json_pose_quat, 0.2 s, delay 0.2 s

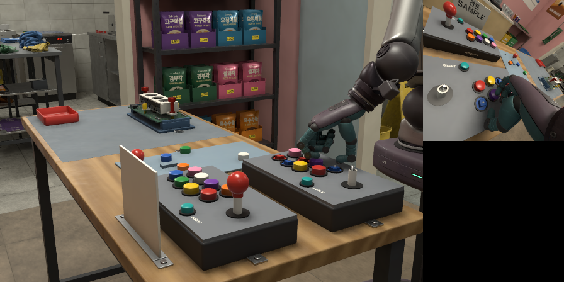R 478 158 48, 4 -1 -100, 85 -52 4, 19, tips 16 21 106, 18 68 101, 6 43 74, -10 40 66, -21 39 59. Camera 1038 923 363, -36 -89 -28, -92 38 -1
{"arm": {"position": [0.478, 0.158, 0.048], "rotation": [0.014, 0.873, 0.488, 0.017], "gripper": 0.019, "thumb": [0.016, 0.021, 0.106], "index": [0.018, 0.068, 0.101], "middle": [0.006, 0.043, 0.074], "ring": [-0.010, 0.040, 0.066], "little": [-0.021, 0.039, 0.059]}}

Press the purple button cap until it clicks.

{"arm": {"position": [0.485, 0.143, 0.064], "rotation": [0.000, 0.869, 0.495, 0.002], "gripper": 0.034, "thumb": [0.016, 0.016, 0.107], "index": [0.014, 0.088, 0.112]}}
